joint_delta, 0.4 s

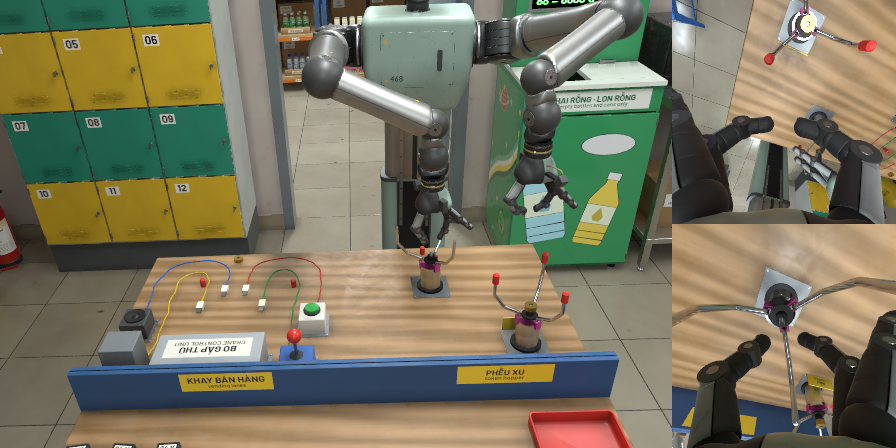R joints 95 2 -115 99 -64 2 65, 428 46 165, -1 2 -100, -51 86 3, 28, tips 0 -24 145, 23 97 134, 0 22 147, -23 102 130. L joints 117 41 -124 102 -71 16 -98, 539 260 303, 1 0 -100, 41 -91 0, 19, tips 0 19 129, 23 -101 131, 0 -18 131, -23 -102 129. Torso joints 902. Base. Camera 1760 -17 996, -85 -12 -51, -11 99 -5

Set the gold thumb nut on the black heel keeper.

R578553545573464561500511t500494500i500505495m500506500r500501499 L499499500500500499501499t500500500i500498498m500500500r500500500 B500500500
